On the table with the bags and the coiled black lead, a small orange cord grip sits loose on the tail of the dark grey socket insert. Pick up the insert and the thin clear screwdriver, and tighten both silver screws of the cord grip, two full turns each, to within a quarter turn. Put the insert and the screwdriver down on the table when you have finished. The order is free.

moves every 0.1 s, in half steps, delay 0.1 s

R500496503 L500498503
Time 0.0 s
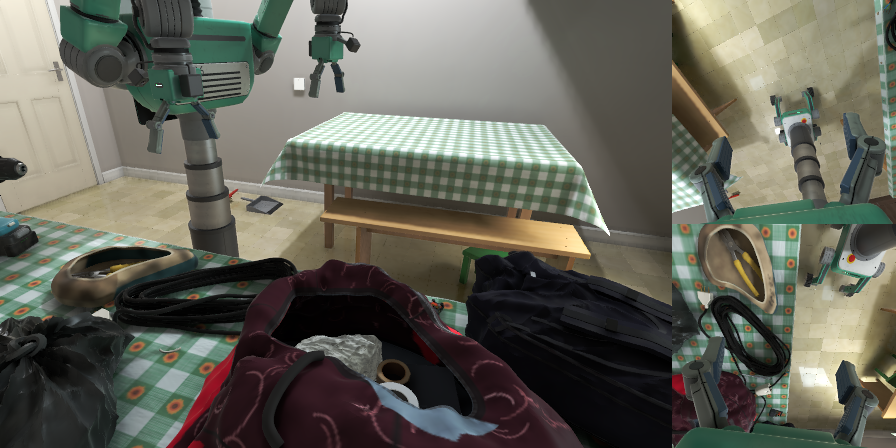C525 R431540423500600500549500587116e397424471 L496526501500600500451500413116e473435575

B502501497
B508505491
B517510482
B526516472
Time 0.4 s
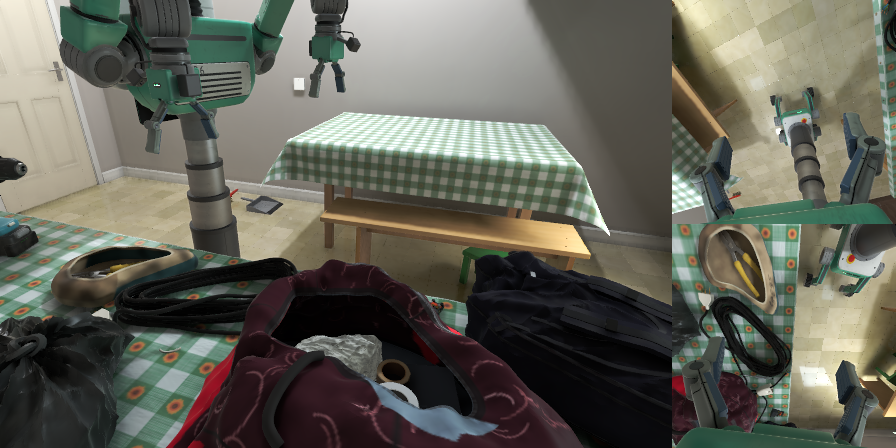C525 R431540422500600500552500586116e398424471 L498526498500600500449500414116e478435573

B534520463
B541524454
B547527448
B553529441
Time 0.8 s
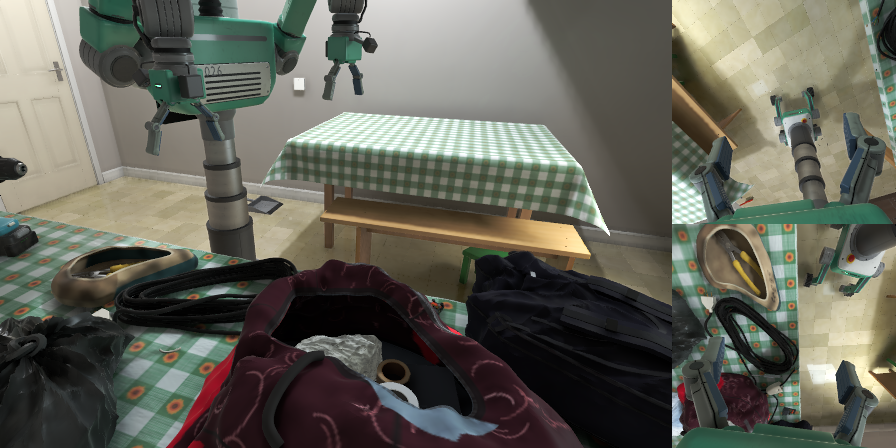C525 R434540419500600500562500579116e407424471 L510526486500600500438500421116e498435562

B558531436
B561533433
L497498500 B563534431
B564534430
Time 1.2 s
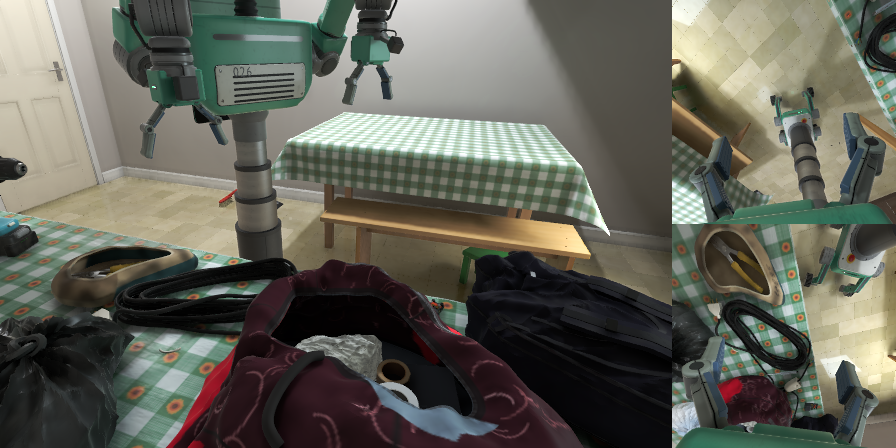C525 R436540410500600500577500564116e418424467 L524526460500600500423500436116e526435540

B564534430
B562534433
B558532436
B554529440
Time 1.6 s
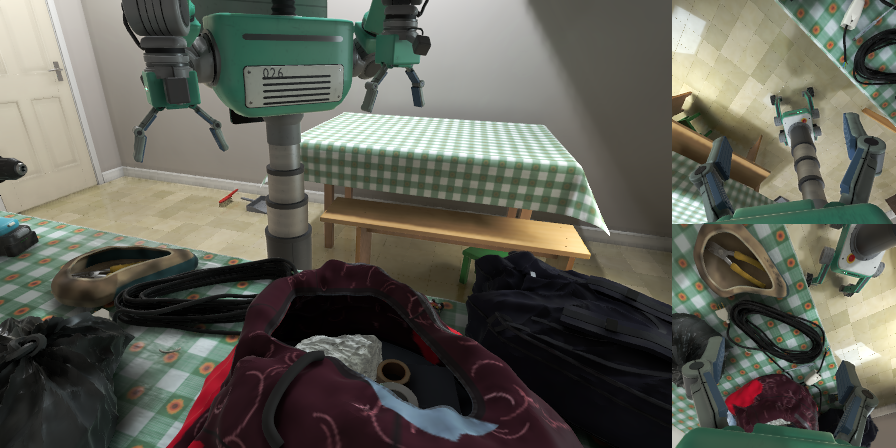C525 R436540402500600500588500548116e430424462 L533526434500600500412500452116e549435512

B548526446
R494498503 B541524454
B534520462
B526516471
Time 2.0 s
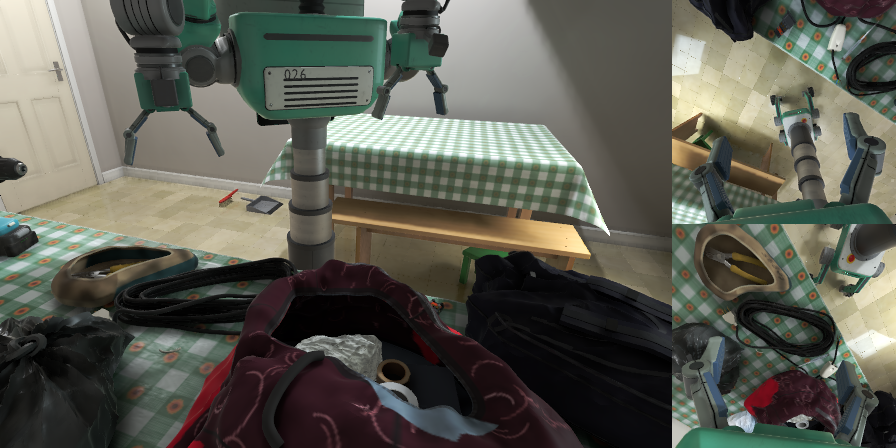C525 R435540398500600500593500537116e437424457 L535526418500600500407500463116e562435490

B518511480
B509506489
B504504494
B503508491
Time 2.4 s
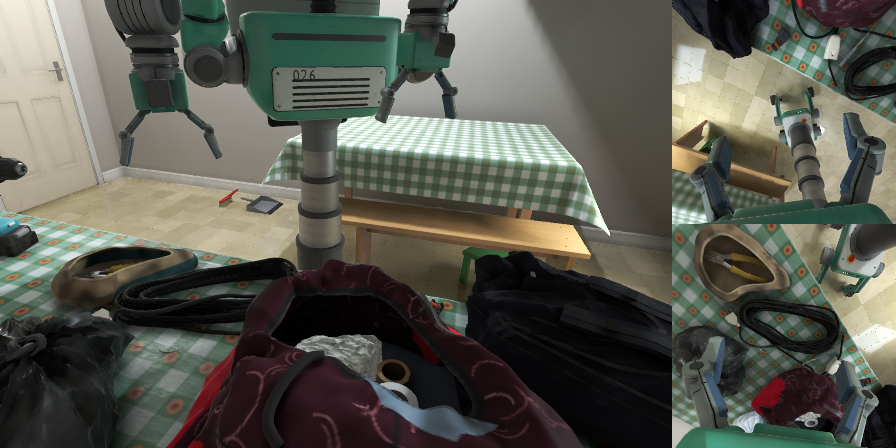C525 R435540397500600500594500533116e439424455 L535526413500600500406500467116e566435483

B506518483
B510528473
B514538464
B517545456
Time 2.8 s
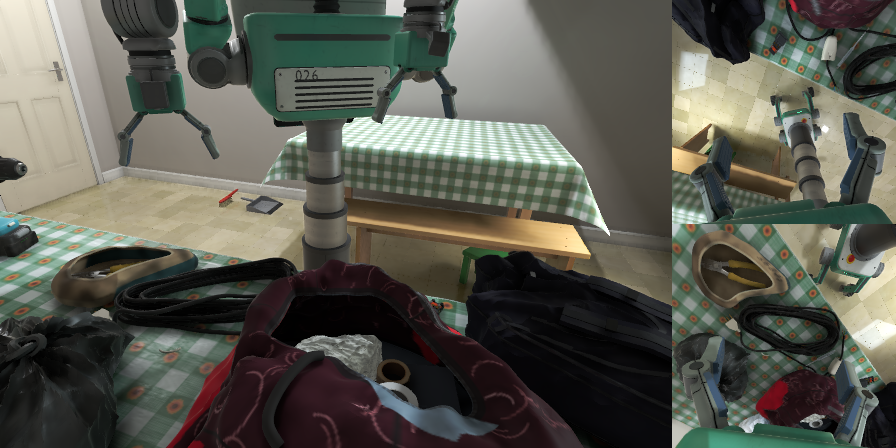C525 R436541401501600500597499525116e446424459 L537526408501600500403501475116e574435478

B520552449
B522557443
B525561438
B527563435
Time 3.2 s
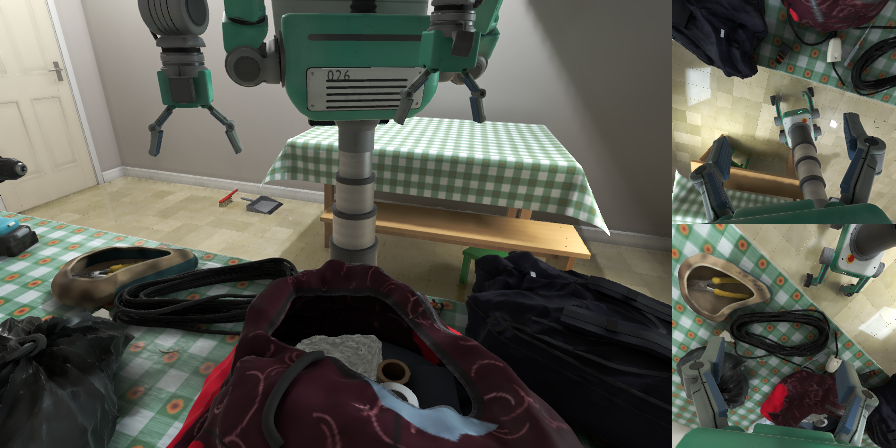C525 R443540409500600500599500511116e462424465 L545526402500600500401500489116e592435463

B528565433
B527566433
B527566433
B526564435
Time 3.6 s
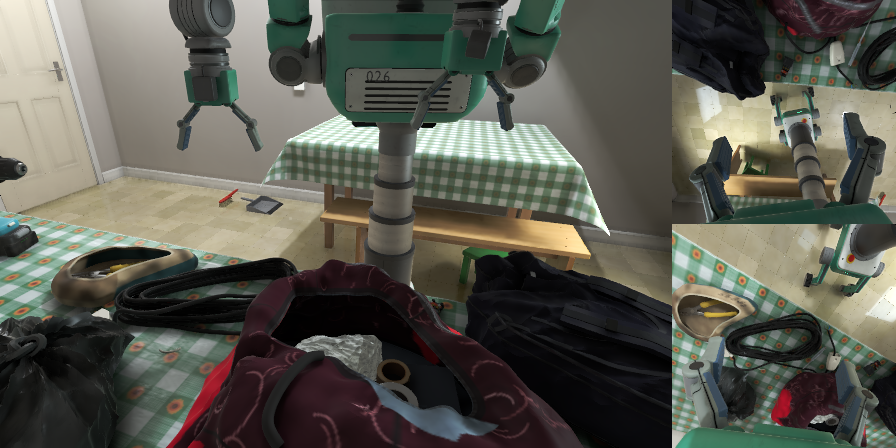C525 R451540417500600500600500491116e480424469 L549526391500600500400500509116e607435442

B525561438
B523556444
B520551449
B517544456
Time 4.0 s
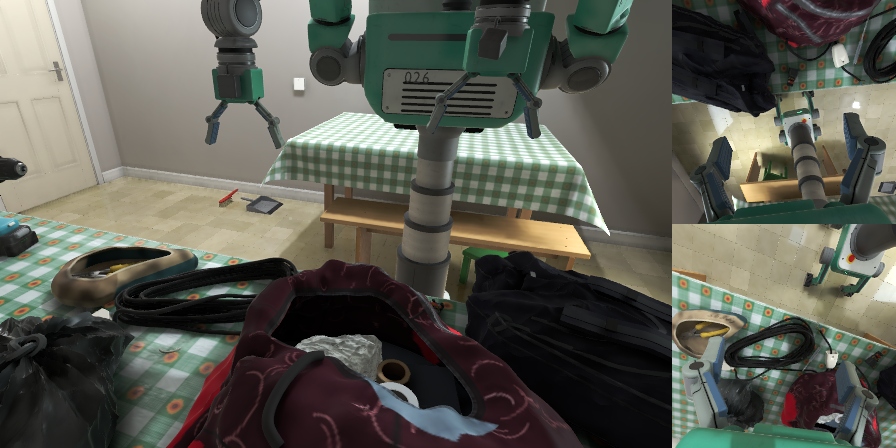C525 R461540423500600500597500475116e496424469 L553526380500600500403500525116e617435422

B514536463
B511527472
B507519481
B503510491
